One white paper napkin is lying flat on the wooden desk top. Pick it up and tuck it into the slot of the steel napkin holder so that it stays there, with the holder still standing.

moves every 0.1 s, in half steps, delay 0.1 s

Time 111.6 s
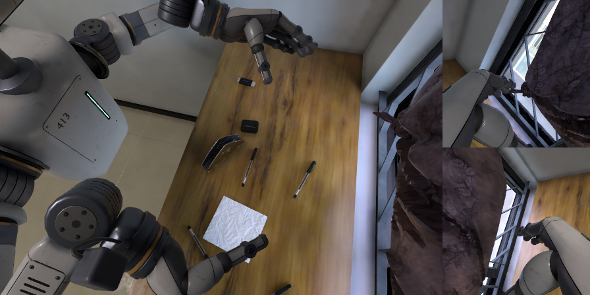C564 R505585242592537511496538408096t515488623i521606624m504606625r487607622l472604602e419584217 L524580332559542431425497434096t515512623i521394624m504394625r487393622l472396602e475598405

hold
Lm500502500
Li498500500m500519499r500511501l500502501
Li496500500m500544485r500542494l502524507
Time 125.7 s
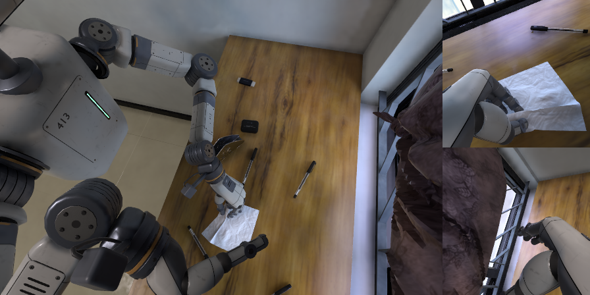C564 R505585242592537511496538408096t515488623i521606624m504606625r487607622l472604602e419584217 L491678281484592464407499538000t515465624i517445626m506456574r490460566l479461560e475631377

Lt500495500i501506499
Lt500495500i500505499
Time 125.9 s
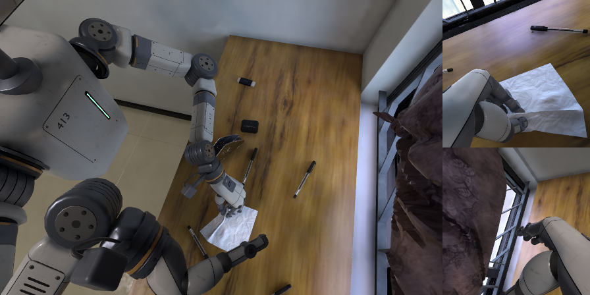C564 R505585242592537511496538408096t515488623i521606624m504606625r487607622l472604602e419584217 L491678281484592464407499538000t515463625i517448626m506456574r490460566l479461560e475631377

Lt500494499
Lt500495499i500504499
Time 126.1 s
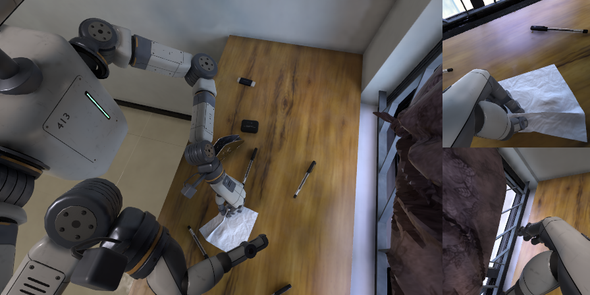C564 R505585242592537511496538408096t515488623i521606624m504606625r487607622l472604602e419584217 L491678281484592464407499538000t515463625i517447626m506456574r490460566l479461560e475631377

Lt501491497i502510497m500500499r500500499l500500499
Lt501486495i502514495m500500497r500500497l500500497
Lt502484494i503516494l501500497
Lm500500497r500500497
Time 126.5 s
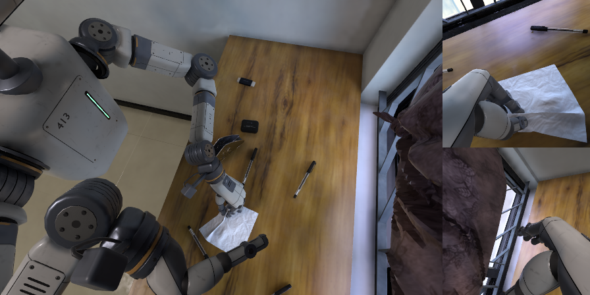C564 R505585242592537511496538408096t515488623i521606624m504606625r487607622l472604602e419584217 L491678281484592464407499538000t515462625i516448626m506456573r490460565l479461559e475631377

Lt501483494m500500497r500500497l501499497
Lt500483494i500516493m500500497
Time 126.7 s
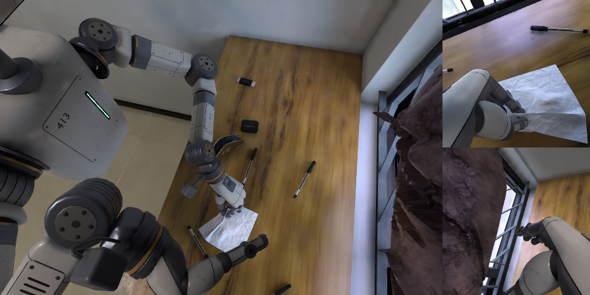C564 R505585242592537511496538408096t515488623i521606624m504606625r487607622l472604602e419584217 L491678281484592464407499538000t516462625i519448626m506456571r490460563l479461557e475631377

Lm500500497r500500497l500500498
Lt501483494i501517493m500500497r500500497l500500498
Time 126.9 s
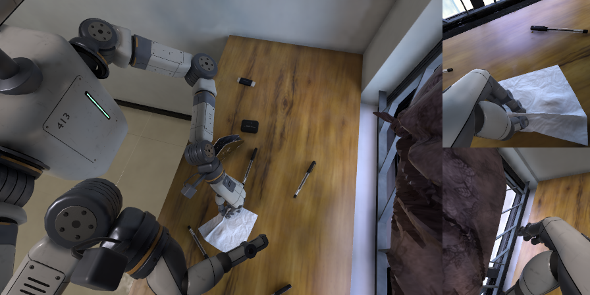C564 R505585242592537511496538408096t515488623i521606624m504606625r487607622l472604602e419584217 L491678281484592464407499538000t516462625i519448626m506456569r491460561l479460555e475631377

Lt502483494m500500497l500500498
Lm500500497r499499498l500499498
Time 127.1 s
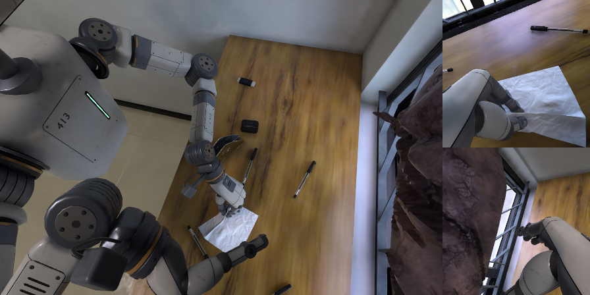C564 R505585242592537511496538408096t515488623i521606624m504606625r487607622l472604602e419584217 L491678281484592464407499538000t515462625i516447626m506456567r491460559l479460554e475631377

Lm500500497
Lm500499498l500499499
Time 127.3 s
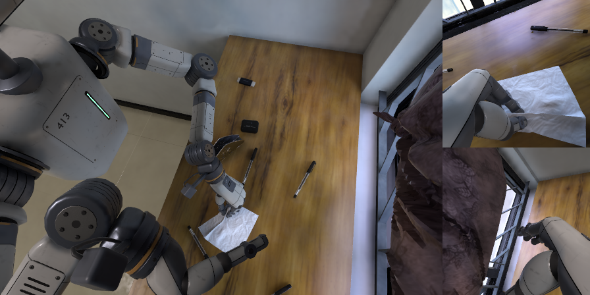C564 R505585242592537511496538408096t515488623i521606624m504606625r487607622l472604602e419584217 L491678281484592464407499538000t515462625i516448626m506456565r490460558l479460553e475631377

Lr500499499l500499499
hold
Lr500499499l500499499
Lr500498499
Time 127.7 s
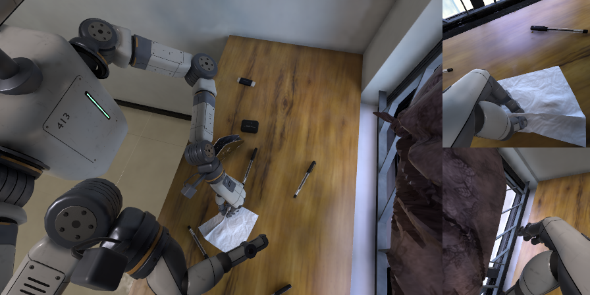C564 R505585242592537511496538408096t515488623i521606624m504606625r487607622l472604602e419584217 L491678281484592464407499538000t515462625i516448626m506455563r490459557l478459551e475631377

L501484502
L502456506500502500500
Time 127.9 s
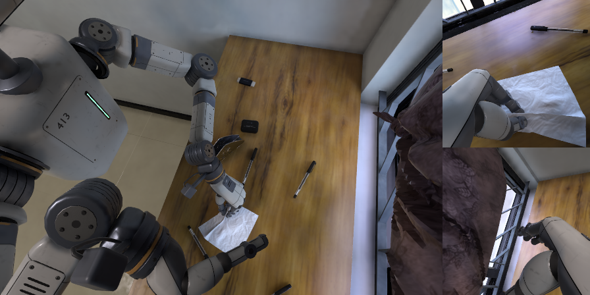C564 R505585242592537511496538408096t515488623i521606624m504606625r487607622l472604602e419584217 L491677281484592464407499538000t515462625i517448626m506455563r490457556l478458551e475631377

L501430508
L500410511500502500500
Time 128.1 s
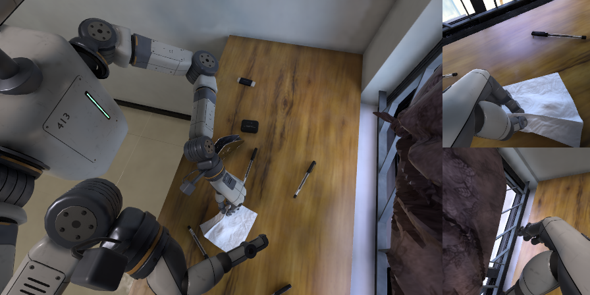C564 R505585242592537511496538408096t515488623i521606624m504606625r487607622l472604602e419584217 L492671282484592464408499538000t515462625i517448626m506455563r490457556l478458551e476630377

L500402511e522452509
L500400511500504500500e524446506
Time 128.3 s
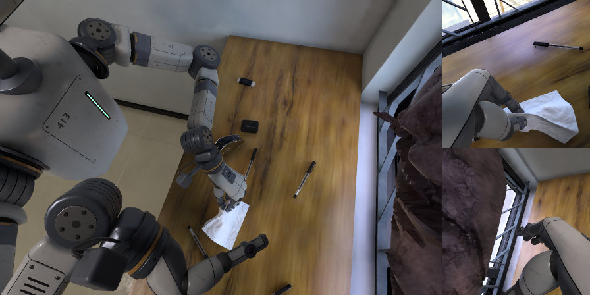C564 R505585242592537511496538408096t515488623i521606624m504606625r487607622l472604602e419584217 L491661283484592464408499539000t515462625i517448626m506455563r490457556l478458551e478626378

L501402515
L501402521501506502500
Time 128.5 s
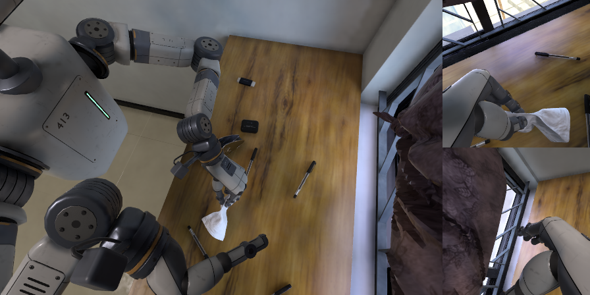C564 R505586242592537511496538408096t515488623i521606624m504606625r487607622l472604602e419584217 L491650284484592465408499540000t515462625i517448626m506455563r490457556l478458551e481620379

L500408534501508502500
L500418551500512500500
